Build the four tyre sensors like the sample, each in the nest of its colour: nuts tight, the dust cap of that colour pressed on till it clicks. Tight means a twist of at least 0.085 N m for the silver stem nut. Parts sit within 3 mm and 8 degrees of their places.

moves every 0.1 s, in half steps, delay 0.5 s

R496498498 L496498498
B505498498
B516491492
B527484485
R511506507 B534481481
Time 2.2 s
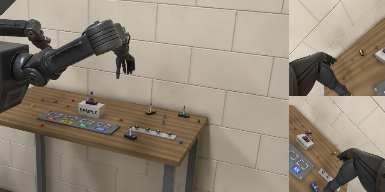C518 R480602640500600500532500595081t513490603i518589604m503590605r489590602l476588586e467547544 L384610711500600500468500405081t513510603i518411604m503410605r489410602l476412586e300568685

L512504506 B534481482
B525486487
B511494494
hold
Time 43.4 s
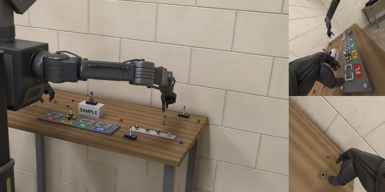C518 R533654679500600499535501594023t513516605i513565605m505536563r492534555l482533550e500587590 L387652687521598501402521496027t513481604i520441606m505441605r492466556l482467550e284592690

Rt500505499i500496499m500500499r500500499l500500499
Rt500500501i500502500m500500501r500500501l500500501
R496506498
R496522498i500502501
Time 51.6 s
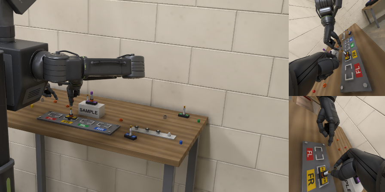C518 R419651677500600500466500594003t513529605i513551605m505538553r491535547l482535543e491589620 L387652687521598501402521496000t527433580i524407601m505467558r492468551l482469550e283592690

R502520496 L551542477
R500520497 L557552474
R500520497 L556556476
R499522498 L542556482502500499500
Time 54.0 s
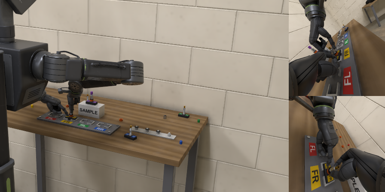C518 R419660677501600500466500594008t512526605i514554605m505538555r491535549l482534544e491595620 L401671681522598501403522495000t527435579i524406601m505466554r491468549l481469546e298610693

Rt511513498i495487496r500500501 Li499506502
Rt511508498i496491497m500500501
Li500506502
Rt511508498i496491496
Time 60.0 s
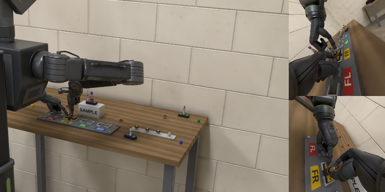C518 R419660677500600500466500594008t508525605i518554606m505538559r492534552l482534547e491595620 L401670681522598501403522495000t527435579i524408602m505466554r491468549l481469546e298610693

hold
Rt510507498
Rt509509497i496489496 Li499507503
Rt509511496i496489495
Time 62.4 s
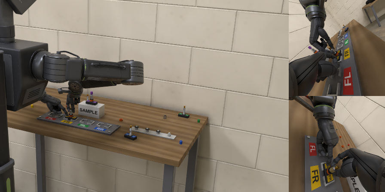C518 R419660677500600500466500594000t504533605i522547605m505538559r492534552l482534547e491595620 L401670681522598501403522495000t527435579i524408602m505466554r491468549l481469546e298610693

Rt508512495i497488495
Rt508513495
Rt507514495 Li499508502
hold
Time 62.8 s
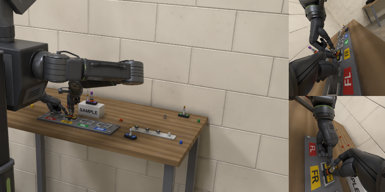C518 R419660677500600500466500594000t508531605i519549606m505538559r492534552l482534547e491595620 L401670681522598501403522495000t527435579i524408602m505466554r491468549l481469546e298610693

Rt501498500i499503500
Rt501496500i499505500
R499500498t500496500
Rt496498500i504502500
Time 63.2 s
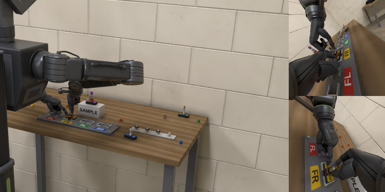C518 R419660677500600500466500594003t512529605i514550605m505538559r492534552l482534547e491595620 L401670681522598501403522495000t527435579i524408602m505466554r491468549l481469546e298610693

Rt491501500i509499500
Rt488505500i510496500
Rt492506500i507494500 Li499508503
Rt500509499i501492499
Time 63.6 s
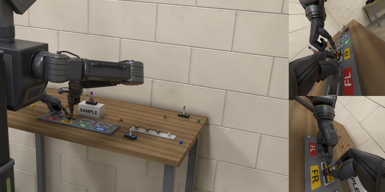C518 R419660677500600500466500594007t513526605i513553605m505538559r492534552l482534547e491595620 L401670681522598501403522495000t527435579i524408602m505466554r491468549l481469546e298610693

Rt508512498i496489497
Rt511513497i494487496 Li500508503
Rt511507499i495491497
hold
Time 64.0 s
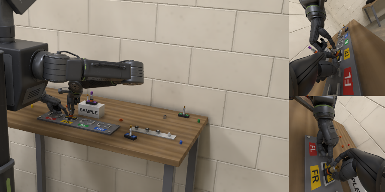C518 R419660677500600500466500594005t503527605i522552605m505538559r492534552l482534547e491595620 L401670681522598501403522495000t527435579i524408602m505466554r491468549l481469546e298610693

Rt510508498 L499506498
Rt510510497i497490496 Li499507502
Rt509511496i496489495
Rt509512495
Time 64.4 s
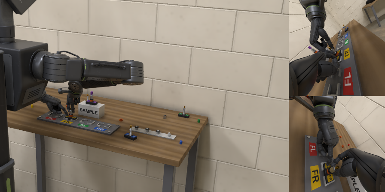C518 R419660677500600500466500594000t505534605i521547605m505538559r492534552l482534547e491595620 L401670681522598501403522495000t527435579i524408602m505466554r491468549l481469546e298610693

Rt509513495 Li499508502
hold
hold
Rt502499500i498501500
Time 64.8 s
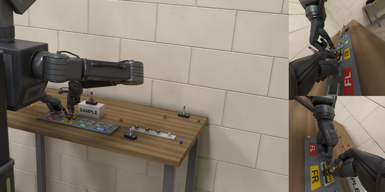C518 R419660677500600500466500594000t507531605i519549606m505538559r492534552l482534547e491595620 L401670681522597501403522495000t527435579i525408602m505466554r491468549l481469546e298610693

Rt502496500i498504500
Rt502496500i498505500
Rt498497499i502503499
Rt493500500i507500500
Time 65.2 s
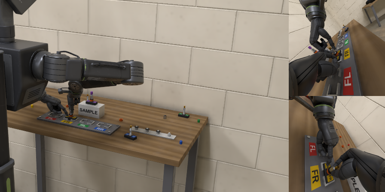C518 R419660677500600500466500594002t512529605i515550606m505538559r492534552l482534547e491595620 L401670681522597501403522495000t527435579i524408602m505466554r491468549l481469546e298610693

Rt489503500i510497500
Rt490505500i509495500
Rt496507499i503493499
Rt504511499i497490498
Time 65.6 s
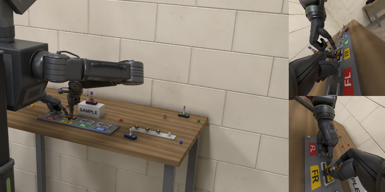C518 R419660677500600500466500594008t514525605i513554606m505538559r492534552l482534547e491595620 L401670681522597501403522495000t527435579i524408602m505466554r491468549l481469546e298610693

Rt510513498i494487496 Li500508503
Rt512508499i495490497
Ri496491497
Rt510508498 Li499508503
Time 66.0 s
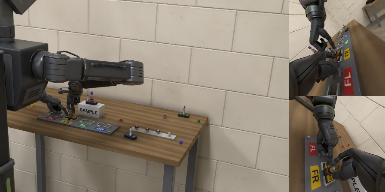C518 R419660677500600500466500594005t503527605i523552605m505538559r492534552l482534547e491595620 L401670681522597501403522495000t527435579i524408602m505466554r491468549l481469546e298610693

Ri497490496
Rt509511496i497489495
Ri497488495 Li499507502
Rt509512495i497488495
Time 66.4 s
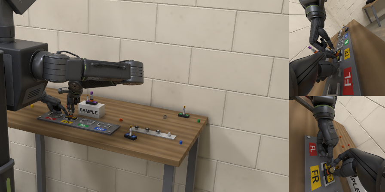C518 R419660677500600500466500594000t506532605i520548606m505538559r492534552l482534547e491595620 L401670681522597501403522495000t527435579i524408602m505466554r491468549l481469546e298610693

Rt508513495
Rt507514495
Rt502500500i499500500
Rt502498500i499503500
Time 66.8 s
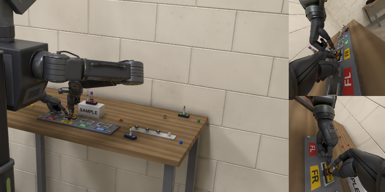C518 R419660677500600500466500594000t508531605i518549606m505538559r492534552l482534547e491595620 L401670681522597501403522495000t527435579i524408602m505466554r491468549l481469546e298610693

Rt502496500i499505500
Rt499497499i500503499 Li500507502
Rt494499500i505502500
Rt490502500i509498500
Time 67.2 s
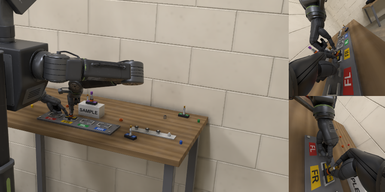C518 R419660677500600500466500594003t512529605i514550605m505538559r492534552l482534547e491595620 L401670681522597501403522495000t527435579i524408602m505466554r491468549l481469546e298610693

Rt489505500i510496500
Rt494506500i506494500
Rt501509499i500492499
Rt508512498i495488497
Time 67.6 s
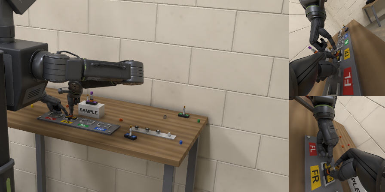C518 R419660677500600500466500594008t513525605i513554605m505538559r492534552l482534547e491595620 L401670681522597501403522495000t527435579i524408602m505466554r491468549l481469546e298610693

Rt510513497i494487495
Rt511507499i496491497
hold
Rt511508498i497490496
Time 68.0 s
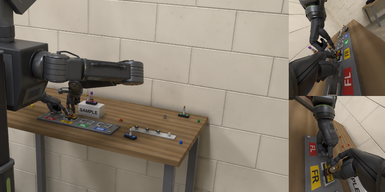C518 R419660677500600500466500594002t502530605i524550605m505538559r492534552l482534547e491595620 L401670681522597501403522495000t527435579i524408602m505466554r491468549l481469546e298610693

Rt510510496i496489495
hold
Rt509512495i497488495 Li499507503
Ri497488495
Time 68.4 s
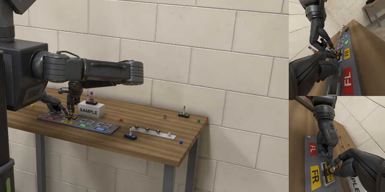C518 R419660677500600500466500594000t506532605i520548606m505538559r492534552l482534547e491595620 L401670681522597501403522495000t527435579i524408602m505466554r491468549l481469546e298610693

Ri498487495
Rt507514495 Li499506502
Rt502499500i500502500 Li499507502
Rt501496500i499505500
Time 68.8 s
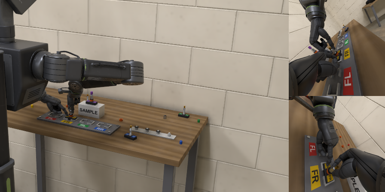C518 R419660677500600500466500594001t509530605i517550606m505538559r492534552l482534547e491595620 L401670681522597501403522495000t527435579i524408602m505466554r491468549l481469546e298610693

Li499506502
Rt496498500i503503500
Rt491501500i508500500
Rt489504500i511496500
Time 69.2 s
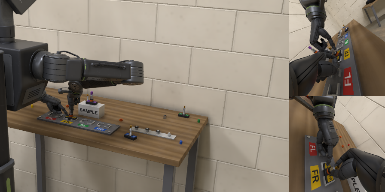C518 R419660677501600500466500594003t513529605i513550605m505538559r492534552l482534547e491595620 L401670681522597501403522495000t527435579i524408602m505466554r491468549l481469546e298610693

Rt491506500i508494500 Li500507502
Rt498507499i502493499
Rt506511498i496490497
Rt510513497i494487496
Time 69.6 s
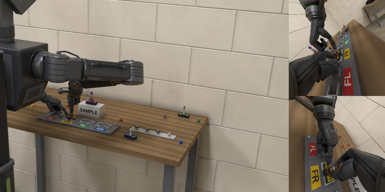C518 R419660677500600500466500594008t513525605i513555605m505538559r492534552l482534547e491595620 L401670681522597501403522495000t527435579i524408602m505466554r491468549l481469546e298610693

Rt511507499i495490497
hold
Rt511508498i497491496
Ri497490496
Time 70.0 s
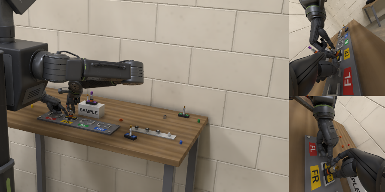C518 R419660677500600500466500594000t502532605i523548605m505538559r492534552l482534547e491595620 L401670681522597501403522495000t527435579i524408602m505466554r491468549l481469546e298610693

Rt510511496i497489495
hold
Rt509513495i498488495
hold
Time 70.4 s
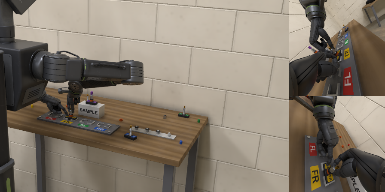C518 R419660677500600500466500594000t506532605i519549606m505538559r492534552l482534547e491595620 L401670681522597501403522495000t527435579i524408602m505466554r491468549l481469546e298610693

hold
Rt502500500i498501500
R499500498t502497500i498504500
Rt502496500i499505500
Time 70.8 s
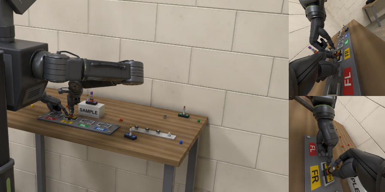C518 R419660677501600500466500594002t510530605i516550606m505538559r492534552l482534547e491595620 L401670681522597501403522495000t527435579i524408602m505466554r491468549l481469546e298610693

Rt499497499i501503499
Rt494499500i506501500
Rt489503500i509497500
Rt489505500i509495500
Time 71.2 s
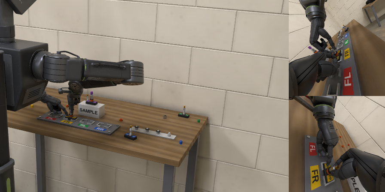C518 R419660677500600500466500594004t512528605i514551606m505538559r492534552l482534547e491595620 L401670681522597501403522495000t527435579i524408602m505466554r491468549l481469546e298610693

Rt495507499i505494499
Rt503510499i499491499 Li499507502
Rt509512498i495488497
Rt510512498i494487496
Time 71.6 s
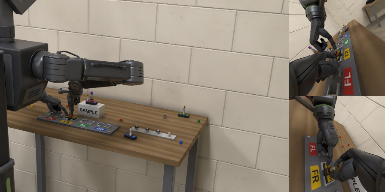C518 R419660677500600500466500594009t510525605i517555605m505538559r492534552l482534547e491595620 L401670681522597501403522495000t527435579i524408602m505466554r491468549l481469546e298610693

Rt511507499i496491497
Rt511507498
Ri497490496
Rt509510496i496489495 Li499507503
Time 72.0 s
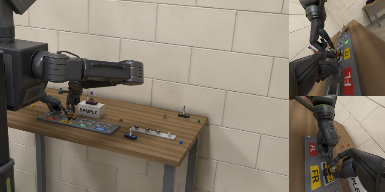C518 R419660677500600500466500594000t504533605i523548605m505538559r492534552l482534547e491595620 L401670681522597501403522495000t527435579i524408602m505466554r491468549l481469546e298610693

Rt509511496
Ri497488495
Rt508513495
Rt508514495i499487495 Li500507502
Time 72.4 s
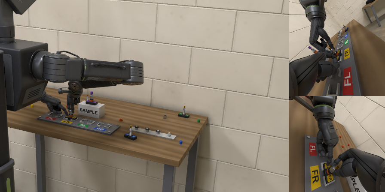C518 R419660677500600500466500594000t507532605i520549606m505538559r492534552l482534547e491595620 L401670681522598501403522495000t527435579i524408602m505466554r491468549l481469546e298610693

Li500506502
Rt503498500i498503500
Rt502496500i499505500 Li499507502
Rt500496500
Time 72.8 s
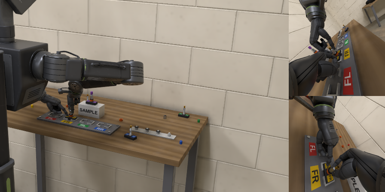C518 R419660677500600500466500594002t510529605i516550606m505538559r492534552l482534547e491595620 L401670681522597501403522495000t527435579i524408602m505466554r491468549l481469546e298610693

Rt496498500i504502500
Rt490501500i508499500
Rt489505500i510496500
Rt492506499i507495499
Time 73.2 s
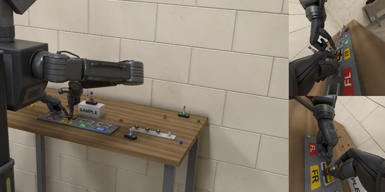C518 R419660677500600500466500594005t513528605i513551606m505538559r492534552l482534547e491595620 L401670681522597501403522495000t527435579i524408602m505466554r491468549l481469546e298610693

Rt500509499i501493499
Rt507511498i496489497
Rt510513498i494487496
Rt511507499i495490497
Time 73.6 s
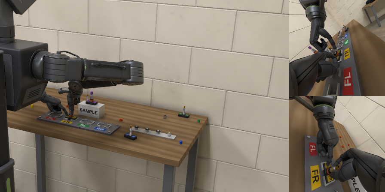C518 R419660677500600500466500594008t509525605i517554606m505538559r492534552l482534547e491595620 L401670681522597501403522495000t527435579i524408602m505466554r491468549l481469546e298610693

Ri496491497
Rt511508498 Li500507502
Rt509510497i497489496
Rt509511496i497489495
